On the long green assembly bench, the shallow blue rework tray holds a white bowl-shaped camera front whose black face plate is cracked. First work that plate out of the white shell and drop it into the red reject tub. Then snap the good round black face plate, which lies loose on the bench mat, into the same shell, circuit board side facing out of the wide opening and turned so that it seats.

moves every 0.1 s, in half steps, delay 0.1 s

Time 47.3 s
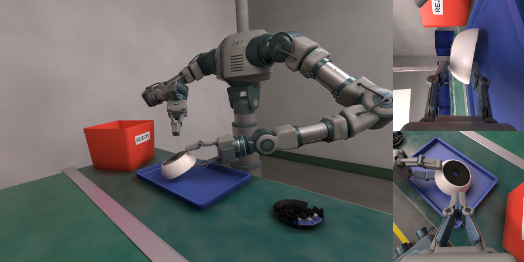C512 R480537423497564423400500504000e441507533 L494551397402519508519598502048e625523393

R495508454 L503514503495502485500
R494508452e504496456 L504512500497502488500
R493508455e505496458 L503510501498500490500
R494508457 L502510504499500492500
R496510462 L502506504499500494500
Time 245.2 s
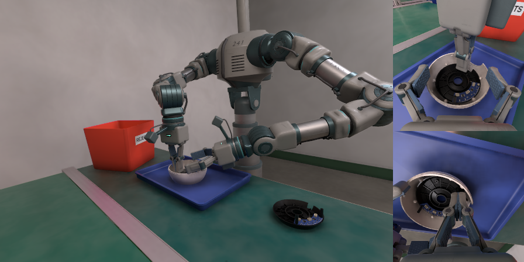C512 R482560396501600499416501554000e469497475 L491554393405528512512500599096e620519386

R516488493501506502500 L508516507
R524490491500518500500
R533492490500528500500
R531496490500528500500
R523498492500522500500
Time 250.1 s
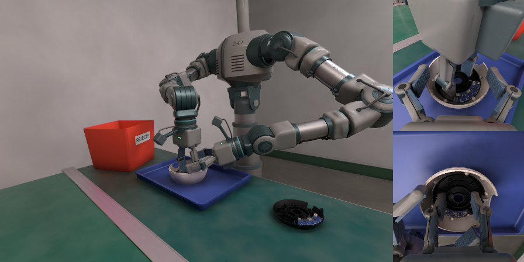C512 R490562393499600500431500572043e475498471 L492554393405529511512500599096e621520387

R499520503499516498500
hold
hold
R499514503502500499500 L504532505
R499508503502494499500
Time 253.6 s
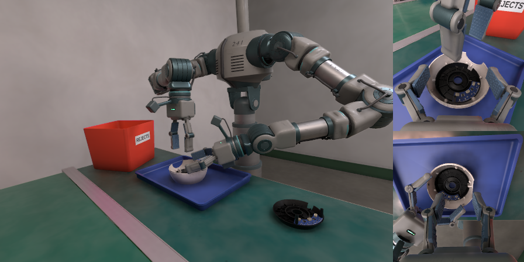C512 R485538398494599488427504568050e460490479 L492554393406531512513500599096e621520387

R481422550473470517500 L506480499504494489500
R484428562473468517500 L507472497509490485500
R487436574473468517500 L508476494513484476500
R489444582472468515500 L511482491517480470500
R491450586472468515500 L514488487518478468500e483516506
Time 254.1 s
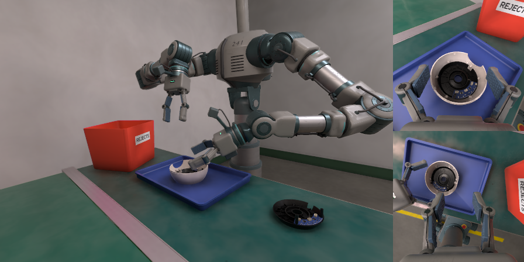C512 R481519414487591460410506543050e442485501 L494549391412547506501488599096e622527394

R492452585473468517500 L514490487520478467500e475508494
R494458578476472515500 L514490487522476466500e467506486
R495464566479476512500 L514490487519476465500
R497474547484482509500 L515492489519478465500
R498482529492488506500 L515492489521478464500
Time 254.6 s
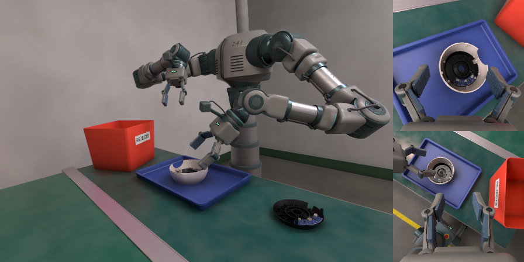C512 R479509433488578438402501520050e434483525 L498547387430571501474473593096e614528391

R500492513496494502500 L517492488521478464500
L517492488521478464500
R502498504 L515492489521478464500
R502498504 L514494492521478464500
L513500494521478464500
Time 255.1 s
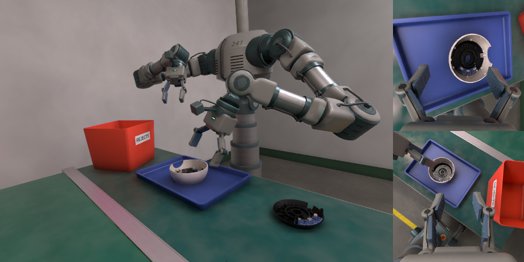C512 R479508434489577437401500517050e433483527 L502546384456590505445468578096e600526384

L510504498519478465500
L506508499517480470500e453488484
L503510503514484474500e466480478
L503508503511488480500e476480482
L503502501508492488500e485486487
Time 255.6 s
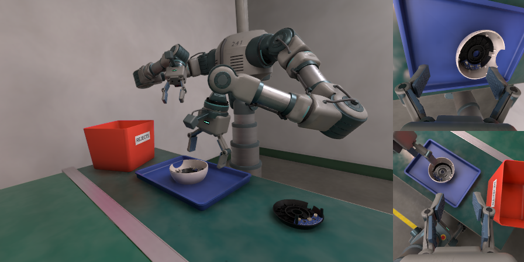C512 R479508434489577437401500517050e433483527 L503549383479597515426474562096e590523379

L503500501
L502498504
hold
hold
L501498502500500500460
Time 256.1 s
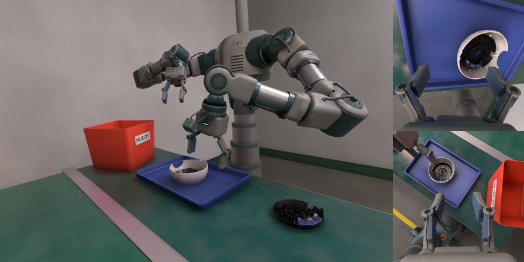C512 R479508434489577437401500517050e433483527 L504549383481597516424475561096e590522378

L501498502500500500460
L501498502500500500460
L499496503500500500460
L499496503500500500460
L501496502500500500473
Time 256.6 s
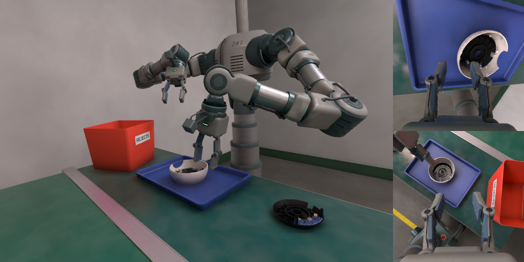C512 R479508434489577437401500517050e433483527 L503549383481597516424475560030e589522378

hold
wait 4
L500498504
L500502504
L497508503
L497514503
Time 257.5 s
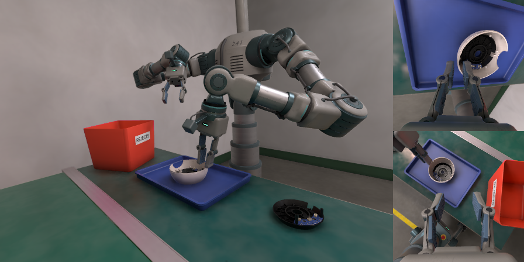C512 R479508434489577437401500517050e433483527 L503550383481597516424475560016e589523379

L496518506
L496520506
L496518506
L498516505
L498512505
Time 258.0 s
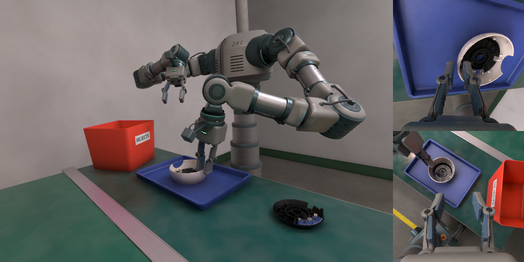C512 R479508434489577437401500517050e433483527 L502555384481597516424475560016e590524380

L498506505
hold
L501498502
hold
hold
L501496502498500501484
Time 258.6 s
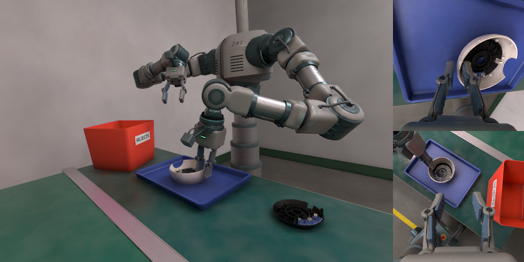C512 R479508434489577437401500517050e433483527 L502557384481597516424475560016e590525380

hold
hold
hold
hold
hold
hold
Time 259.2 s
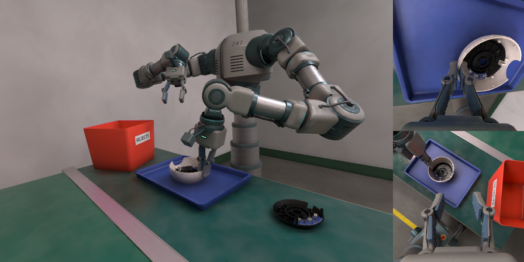C512 R479508434489577437401500517050e433483527 L502557384481597516424475561003e590525380

L499490503
L499484503
L501474502
L502470504
L502472504
L501480502
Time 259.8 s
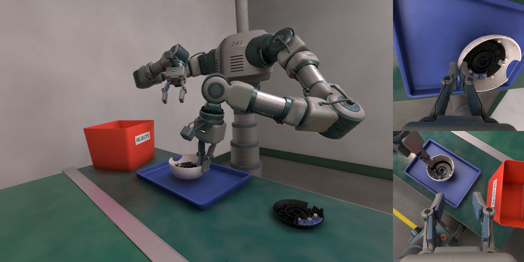C512 R479508434489577437401500517050e433483527 L502552384480597516425475561003e589523379

L498488501
L499494503
hold
hold
L498496501501504502500
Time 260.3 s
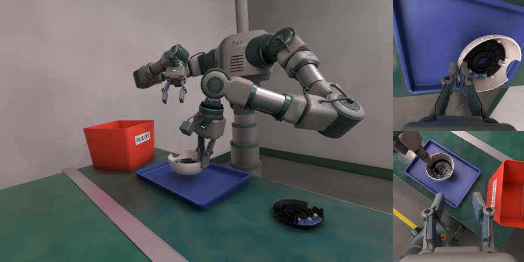C512 R479508434489577437401500517050e433483527 L502551384481597516424475561003e588523379

L496498500500508504500
L491498500496512511500
L488500499496518515500
L483500497494524520500
L479500497493526523500
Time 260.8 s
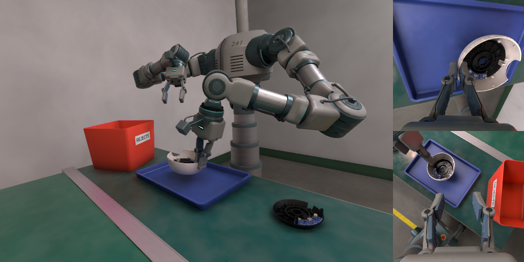C512 R479508434489577437401500517050e433483527 L499551383473595516437470571003e590523379

L477498497490528526500
L477498497490530526500
L475496498488532527500
L473494499486530528500
L474492501486528528500
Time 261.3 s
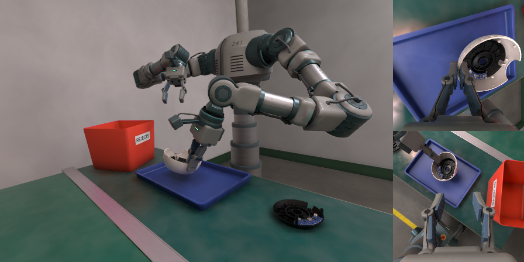C512 R479508434489577437401500517050e433483527 L492551382455588517468466589003e594523379

L474492501484528527500
L474490501482528528500
L475488503482526528500
L477486504481526526500
L477486504479526527500e502510510
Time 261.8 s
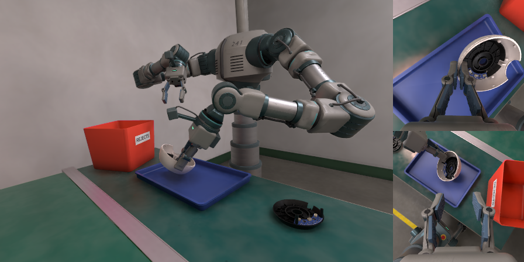C512 R479508434489577437401500517050e433483527 L485550382439577517499478598003e596524380

L476486506479524527500
L476484506479522527500
L479482507477522528500
L480482509475522527500
L481484511475520527500
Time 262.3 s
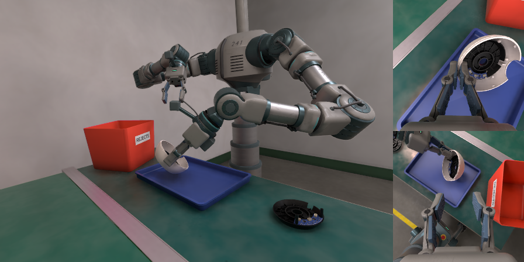C512 R479508434489577437401500517050e433483527 L479546383425564516523502597003e598525382

L483482510473520528500
L483482510473518528500
L485482511472516526500
L486482513470516527500
L489482514470514527500
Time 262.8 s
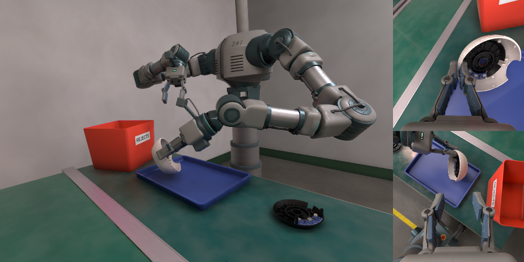C512 R479508434489577437401500517050e433483527 L474542385413548515534535587003e600527384

L489484514470512527500
L490486516470512527500
L492486517468512526500
L494486516468510526500
L495488518468508526500
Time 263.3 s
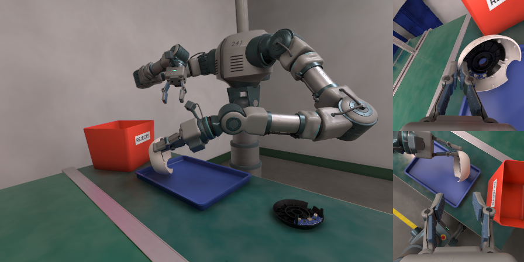C512 R479508434489577437401500517050e433483527 L471539389406530513531566569003e602527385

L496490520468506526500
L498492521468506526500
L502494519468504526500
L506496517465502525500
L508496518467502524500
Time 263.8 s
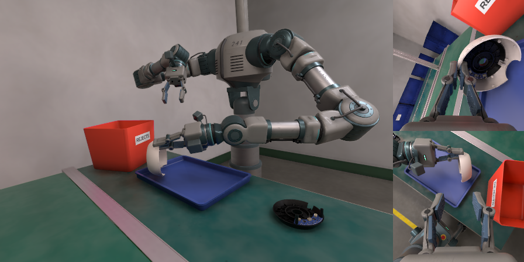C512 R479508434489577437401500517050e433483527 L471538393401511511515589542003e605528387

L509498520467500524500
L508500518469500523500
L507500516473500519500
L508500514478498514500
L507498510485498511500
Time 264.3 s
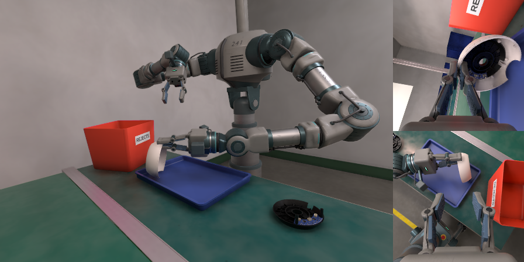C512 R479508434489577437401500517050e433483527 L473539396401495509497599517003e607530389

L503496507491500509500
hold
L502498504498500501500
hold
hold
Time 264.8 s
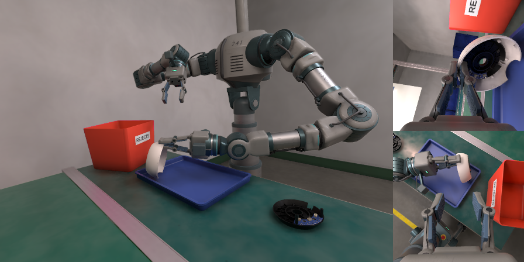C512 R479508434489577437401500517050e433483527 L474539397401492509493599512003e607530389

L499498503
L501500502
L505502502
L510504502
L513506500
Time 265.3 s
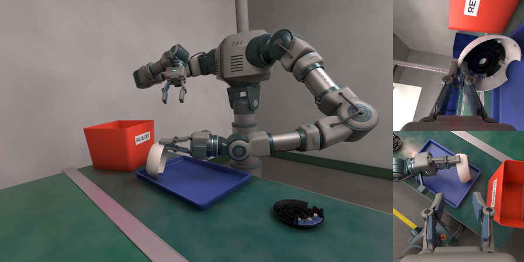C512 R479508434489577437401500517050e433483527 L475540397401491509492599513003e607530389

L518508501
L521510502500500496500
L522512501499500494500
L522514501499500492500
L522514501498500490500
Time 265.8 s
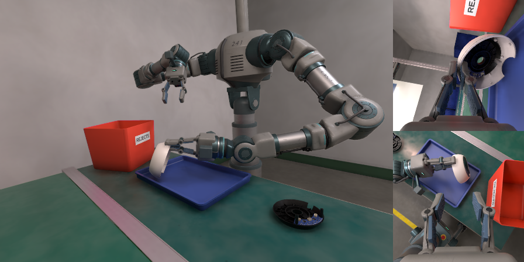C512 R479508435489577437401500517050e433483527 L479541397401490509492599513005e611528389

L522516499
L519516498498500490500
L514516498
L511514500
L506512499
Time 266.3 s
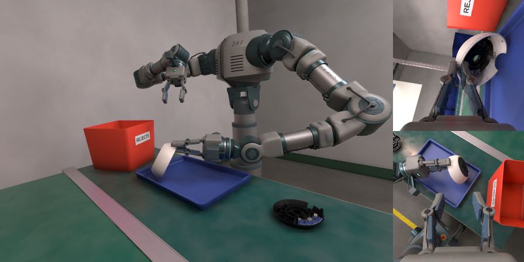C512 R479508435489577437401500517050e433483527 L483542397401492509494599512007e614525388

L504510498
hold
hold
L504508498499498492510
L506508499499498492509
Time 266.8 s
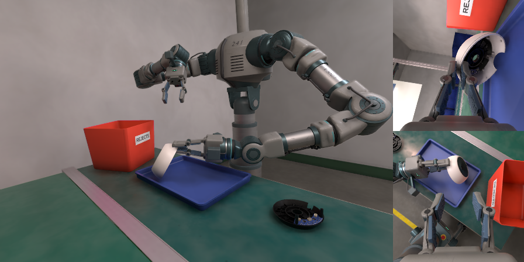C512 R479508435489577437401500517050e433483527 L484543397401493509494599512007e615525388

L509506500
L510494502
L511492504
L511494504497498499500
L508494503
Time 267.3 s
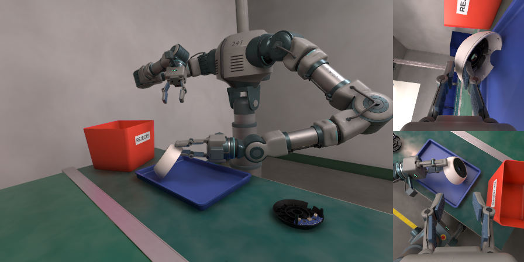C512 R479508434489577437401500517050e433483527 L486543396400496508497599511016e618525389

L506494504
hold
hold
hold
L505498502498498496518
L512500501495498494500
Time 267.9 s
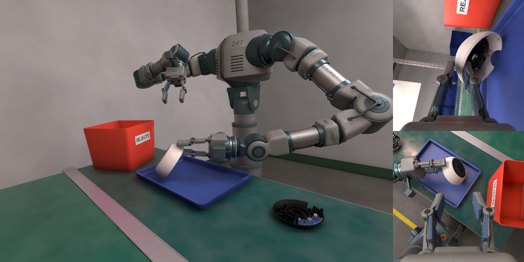C512 R479508434489577437401500517050e433483527 L487543396400497508498599511016e619525391

L517502503494498492500
L519506502493498490500
L517510503496498491500
L511508504497500493500
hold
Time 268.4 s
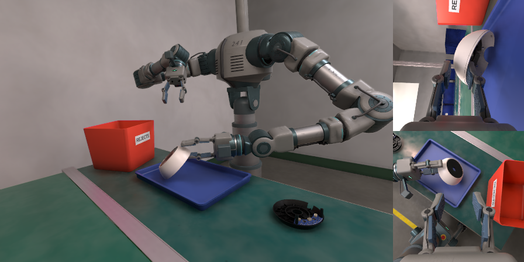C512 R479508434489577437401500517050e433483527 L491545397400505506506600506034e623525393

L501498502
hold
hold
L503498503498500496522
L505500502497500493500
L507502501496500491500
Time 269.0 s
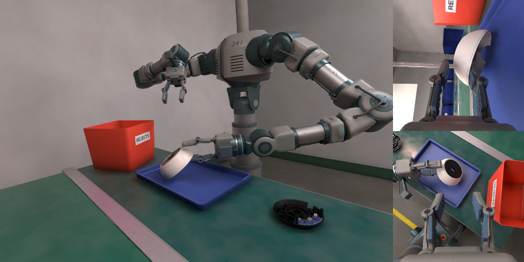C512 R479508434489577437401500517050e433483527 L492546397401508506509600505041e624525394

L506506504496500491500
L503506503497500493500
L503504503498500495500
L503502503
hold
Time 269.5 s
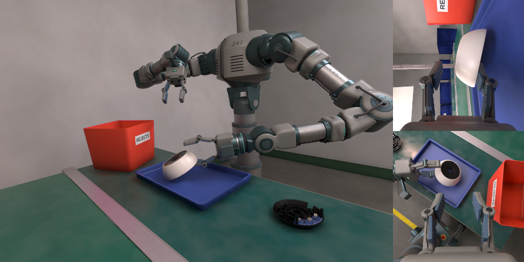C512 R479508434489577437401500517050e433483527 L493548397401515506515599502056e625525395

hold
hold
L497498503498500496522
L495502502497500493500
L497504503496500491500
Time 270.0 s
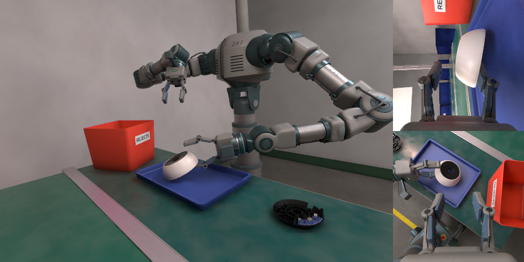C512 R479508434489577437401500517050e433483527 L492549397402518506518598501073e625526396

L499504503496500491500
L500502504
hold
hold
hold
L503500501500502496500
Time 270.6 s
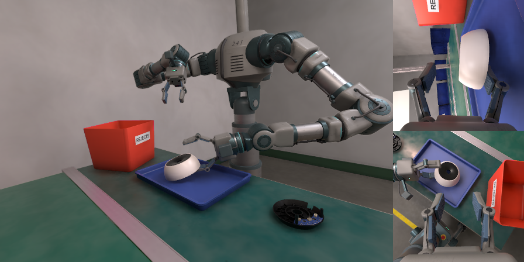C512 R479508434489577437401500517050e433483527 L492550397403522505522598500078e624527397

L507502501499502494500
L513504500498500490500
L518508501498500486500
L517508499498500486500
L516508497497500488500
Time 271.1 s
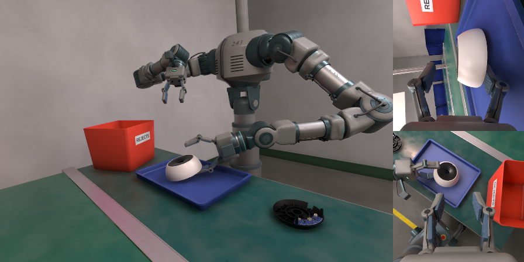C512 R479508434489577437401500517050e433483527 L495552396405530506530595499078e626525396

L514504498499500492500
L513500499
L512498497
L512496497
L510494498
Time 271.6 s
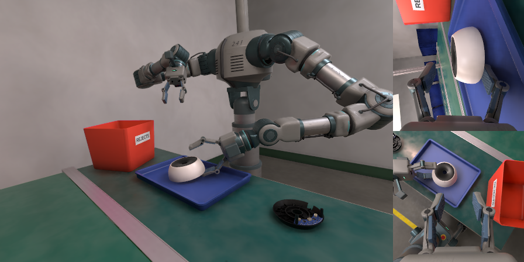C512 R479508434489577437401500517050e433483527 L499553395407535506535594498078e629522395

L510492498502498499500
L510484498511496500500
L510476498517494499500
L507474497515494500500
L504480500513496499500
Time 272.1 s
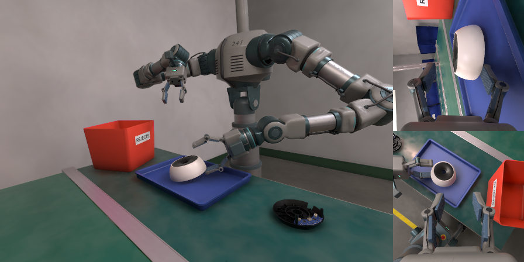C512 R479508434489577437401500517050e433483528 L501550394407535506536593507078e631520395

L503488503
L501494502502498499500
hold
hold
L500500504498502495500
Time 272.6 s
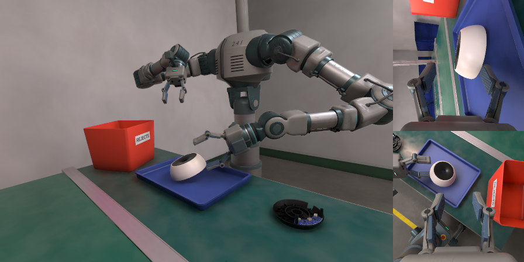C512 R479508434489577437401500517050e433483528 L501548394407536506536593512078e632520395

L500506504494506487500
L498514505490510478500
L499518507487510471500
L499520507486512469500
L501518506486512469500
